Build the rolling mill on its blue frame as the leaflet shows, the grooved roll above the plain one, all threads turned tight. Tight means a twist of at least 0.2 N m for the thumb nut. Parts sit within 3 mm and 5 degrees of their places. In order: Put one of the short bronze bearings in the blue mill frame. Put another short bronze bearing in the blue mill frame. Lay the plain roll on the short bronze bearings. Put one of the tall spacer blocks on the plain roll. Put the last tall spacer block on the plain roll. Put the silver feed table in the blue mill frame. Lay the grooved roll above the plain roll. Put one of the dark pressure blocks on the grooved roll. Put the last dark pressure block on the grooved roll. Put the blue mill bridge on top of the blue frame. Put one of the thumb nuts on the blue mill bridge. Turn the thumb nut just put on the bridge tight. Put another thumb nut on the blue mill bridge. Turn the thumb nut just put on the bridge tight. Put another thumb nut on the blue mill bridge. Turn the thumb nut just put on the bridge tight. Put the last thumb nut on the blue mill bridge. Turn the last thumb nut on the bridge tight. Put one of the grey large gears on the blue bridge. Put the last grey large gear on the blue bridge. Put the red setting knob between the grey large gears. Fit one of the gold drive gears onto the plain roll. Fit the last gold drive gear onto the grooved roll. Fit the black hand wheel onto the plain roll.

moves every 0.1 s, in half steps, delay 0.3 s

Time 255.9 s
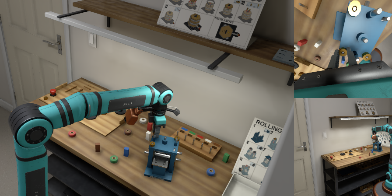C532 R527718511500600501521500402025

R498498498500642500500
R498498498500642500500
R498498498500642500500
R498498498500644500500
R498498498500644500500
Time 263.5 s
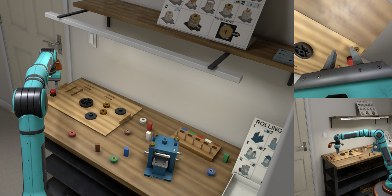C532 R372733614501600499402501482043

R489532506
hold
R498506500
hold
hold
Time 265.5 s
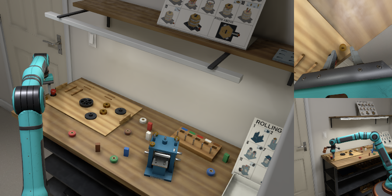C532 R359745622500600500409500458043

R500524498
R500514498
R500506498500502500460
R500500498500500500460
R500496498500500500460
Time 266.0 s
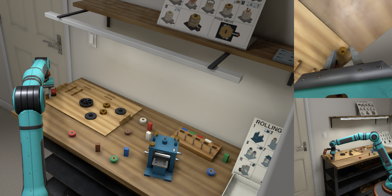C532 R359751622500600500407500463043

R500496498502500500476
R500492498
R501476496
R505456495
R523430483500498500500
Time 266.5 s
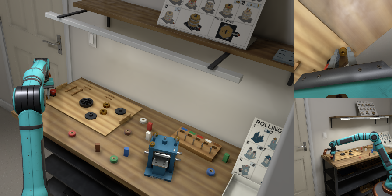C532 R359752622500600500407500464024

R550416465500496500500
R584418440500488500500
R613430420500482500500
R631446406500476500500
R640456402500472498500
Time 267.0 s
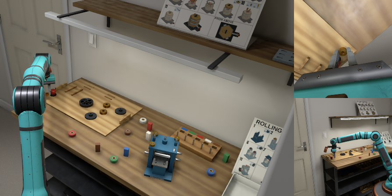C532 R364742620500600500407500463024

R641460398498470498500
R641462398498470498500
R643462396498470498500
R643464396500470500500
R643464396500470500500
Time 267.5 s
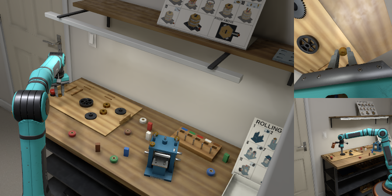C532 R391731601500600500416500446024

R643464396500472500500
R643464396498472498500
R643462398498470498500
R643462398498470498500
R643462398498470498500
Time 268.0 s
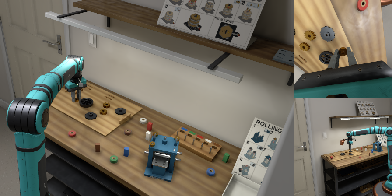C532 R420724581499600501428500430024

R643464396500470498500
R643464396500470498500
R645464394498470498500
R643466394498472498500
R643468394498472498500
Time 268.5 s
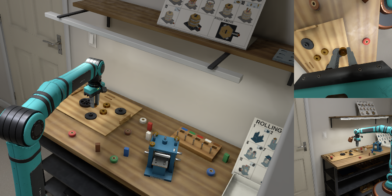C532 R449717561499600501445500417024

R643468394498470498500
R641470392498470498500
R641472392498470498500
R641474392498470498500
R642474390498470498500
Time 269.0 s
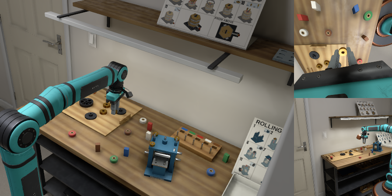C532 R478711540499600501464500407024

R642476390498470498500
R640478387498470498500
R640476389498470498500
R640476389498470498500
R640478389498472498500
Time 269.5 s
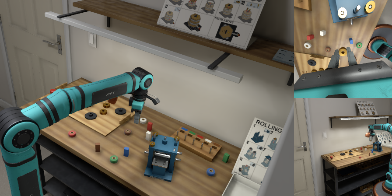C532 R507706519499600501485501401024

R638478389496472497500
R631482396496474497500
R617488408498476498500
R582508435498482498500
R546524462
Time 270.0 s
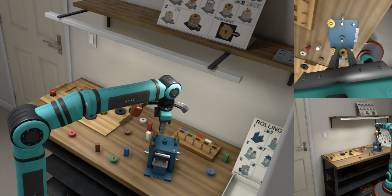C532 R535702497499600501505501400024

R518524485
R505514495
hold
R498500500
hold
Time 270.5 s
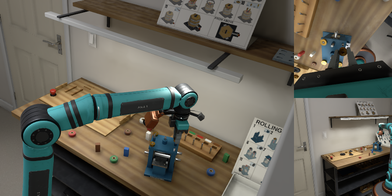C532 R549705486500600500515500401024

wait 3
R496498501
R493498503
hold
R496496501
hold
hold
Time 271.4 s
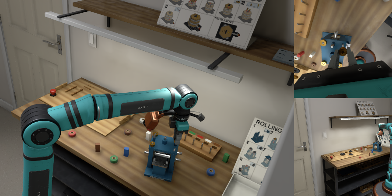C532 R549705487500600500515500401024

R498510500
R496524499
R496540499
R496546499
R498542500
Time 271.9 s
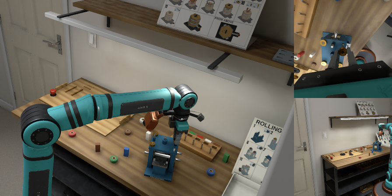C532 R549706487500600500515500401024

R498532500
R498524500
R496518499
R496512499
hold
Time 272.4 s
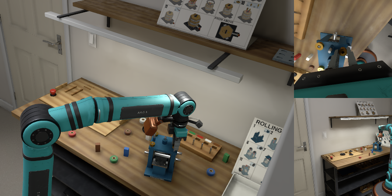C532 R549715487500600500515500401024

hold
hold
R498498500500544500500
R498498500500590500500
R498498500500626500500
